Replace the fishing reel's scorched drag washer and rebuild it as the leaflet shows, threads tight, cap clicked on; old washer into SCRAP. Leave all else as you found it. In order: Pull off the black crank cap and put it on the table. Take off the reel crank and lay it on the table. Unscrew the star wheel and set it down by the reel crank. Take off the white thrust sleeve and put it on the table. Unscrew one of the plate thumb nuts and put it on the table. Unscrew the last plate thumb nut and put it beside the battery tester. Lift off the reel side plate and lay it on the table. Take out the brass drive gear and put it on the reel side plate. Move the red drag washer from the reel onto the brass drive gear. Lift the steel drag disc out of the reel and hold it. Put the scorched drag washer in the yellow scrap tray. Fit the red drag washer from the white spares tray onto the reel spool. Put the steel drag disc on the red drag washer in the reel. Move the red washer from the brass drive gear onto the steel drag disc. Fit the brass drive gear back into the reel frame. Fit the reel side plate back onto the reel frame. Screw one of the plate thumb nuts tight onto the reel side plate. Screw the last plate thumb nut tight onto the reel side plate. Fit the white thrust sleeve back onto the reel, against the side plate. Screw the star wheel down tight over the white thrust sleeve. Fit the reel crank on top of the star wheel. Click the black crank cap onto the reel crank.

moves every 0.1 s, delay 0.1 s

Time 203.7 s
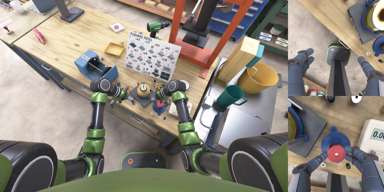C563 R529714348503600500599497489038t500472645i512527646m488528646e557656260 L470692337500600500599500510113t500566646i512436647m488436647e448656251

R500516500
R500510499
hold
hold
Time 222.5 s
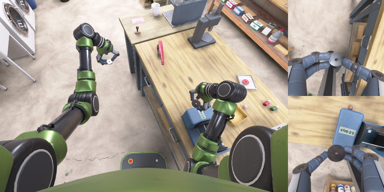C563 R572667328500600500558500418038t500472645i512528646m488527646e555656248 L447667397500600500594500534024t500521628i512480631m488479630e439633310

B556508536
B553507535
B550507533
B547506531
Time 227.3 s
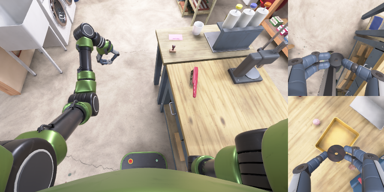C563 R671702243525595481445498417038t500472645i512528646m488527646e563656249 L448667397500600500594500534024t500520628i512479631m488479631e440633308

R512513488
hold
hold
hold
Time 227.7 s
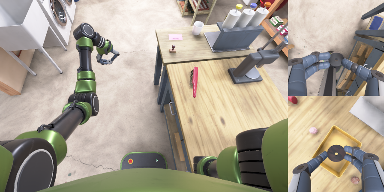C563 R676706240527594480443498418038t500472645i512528646m488527646e565656248 L447667397500600500594500534024t500520628i512479631m488479631e440633308

hold
R500502500498496501500
R501505501497492502500
R501509502496487502500
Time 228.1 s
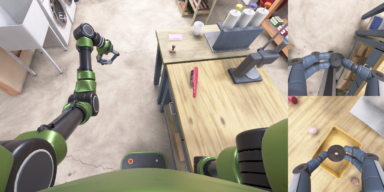C563 R676707240527594479446497416038t500472645i512528646m488527646e566656248 L448667397500600500594500534024t500520628i512479631m488479631e440633308

R501512503495484503500
R500514502495483503500
R500516501496485503500
R500522500
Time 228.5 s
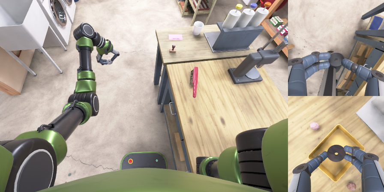C563 R676711240528594478459491409038t500472645i512528646m488527646e568656248 L448667397500600500594500534024t500520628i512479631m488479631e440633308

R500527499
R499527499
R499522499500499500500
R499514499
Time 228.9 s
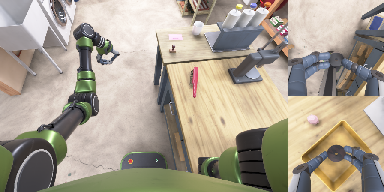C563 R676719241528594479465489407038t500472645i512528646m488527646e570656248 L448667397500600500594500534024t500520628i512479631m488479631e440633308

Lt500493497m500508496
hold
hold
hold
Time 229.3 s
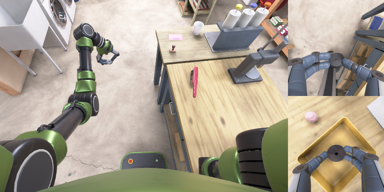C563 R677721241528594479465490407038t500472645i512528646m488527646e570656248 L448667397500600500594500534024t500521628i512480631m488479630e440633308

Rt500507499i500494499m500494499
R500500499t500501500i500499500m500499500
R499499499t500498500i500501500m500501500
R500497499t500497500i500502500m500502500
R500491500t500496500i500503500m500503500
R500482500t500492500i500508500m500508500
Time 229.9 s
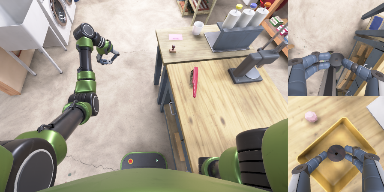C563 R677720241528594479465489407044t500469645i512530647m488530646e570656248 L448667397500600500594500534024t500521628i512480631m488479630e440633308

R500469500i500506500m500507500
R503459502501501500500
R513453510502503502500
R525452519504506503500i500501500
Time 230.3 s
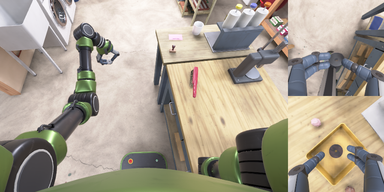C563 R677712241528594479465490407057t500462645i512536647m488536646e570656248 L448667397500600500594500534024t500521628i512480631m488479630e440633308

R536452528505508504500
R542453533506509505500
R546453536506509505500
R547454537506509505500
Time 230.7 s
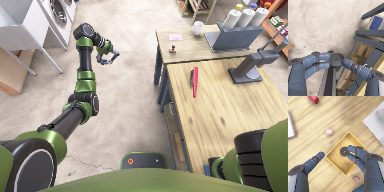C563 R689695251521596482457493410057t500462645i512536647m488536646e585653248 L447667397500600500594500534024t500521628i512480631m488479630e440633308

R547454538506510505500 L499499499
R546455538506510506500
R546455539507510506500
R547455538506511505500
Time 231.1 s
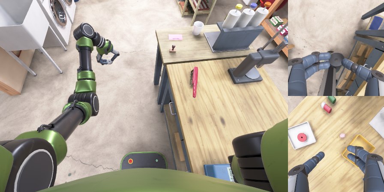C563 R704682264513598487448495415057t500462645i512536647m488536646e603645252 L447667397500600500594500534024t500521628i512480631m488479630e440633308

R547455538506511505500
R547455538506511505500
R547455538506512505500
R546455538506512505500
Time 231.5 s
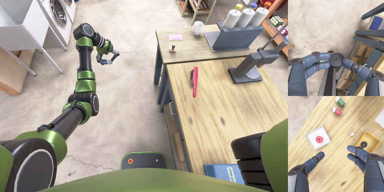C563 R719668276505599491438497422057t500462645i512536647m488536646e621631257 L447667397500600500594500534024t500521628i512480631m488479630e440633308

R543457535505512505500
R539461532505510505500
R531468525504508504500
R523476519503506503500
